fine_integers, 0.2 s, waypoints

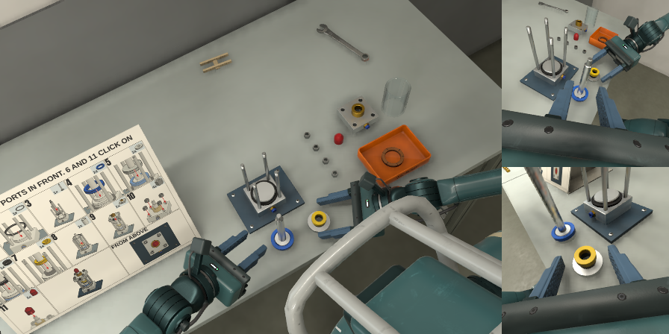R 378 -93 27, 44 77 -46, 87 -49 0, 66. L 361 78 144, 31 -82 -47, -94 -35 0, 35. Base. Camera 43 138 1019, 46 -14 -88, -47 -88 -11
37753,-9322,2733,-19994,-11691,-12153,6593,36144,7756,14392,18812,-13054,11274,3523,0,0,0

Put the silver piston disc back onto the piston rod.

38305,-8454,1737,-20018,-11740,-12127,6593,36120,7842,14418,18709,-13141,11175,3523,-66,-32,-1
